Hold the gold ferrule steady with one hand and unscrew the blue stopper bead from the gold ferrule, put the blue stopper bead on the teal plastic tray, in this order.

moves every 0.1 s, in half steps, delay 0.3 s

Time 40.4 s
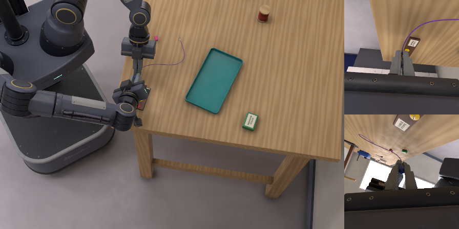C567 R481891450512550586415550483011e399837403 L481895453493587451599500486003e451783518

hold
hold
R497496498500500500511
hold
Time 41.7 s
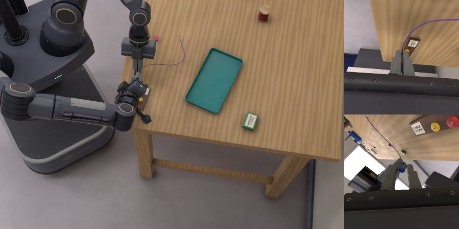C567 R481891449512550586426562474022e399838402 L481895453493587451599500486003e451783518

R496498502513558600500e514484524
R497498501515558601500
R497498501515558601500
R497500501515560601500
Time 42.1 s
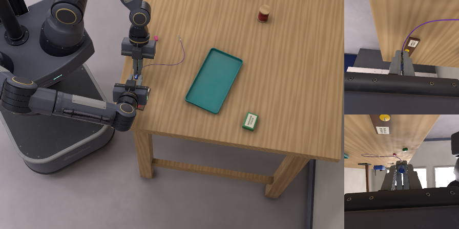C567 R481891450512550586402494518022e400834406 L481895453493587451599500486003e451783518

R498498503513560600500
R497498501515560601500
R496498502515558601500
R497500501515558601500
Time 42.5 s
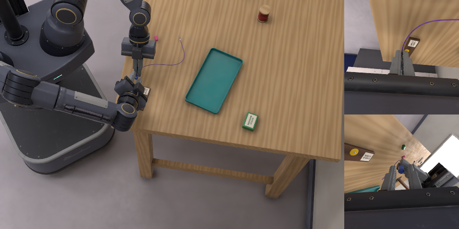C567 R481891450512550586448429548022e402831410 L481895453493587451599500486003e451783518

R499498502513558600500
R497500501513558600500
R497498501513560600500e513492526
R496498502514558599500
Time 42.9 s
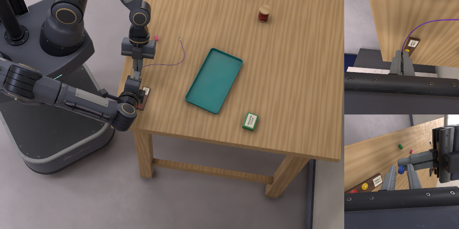C567 R481891450512550586532416544022e403829414 L481895453493587451599500486003e451783518

R498498503515558601500
R497500501514558599500
R497500501513560600500
R497498501514558599500
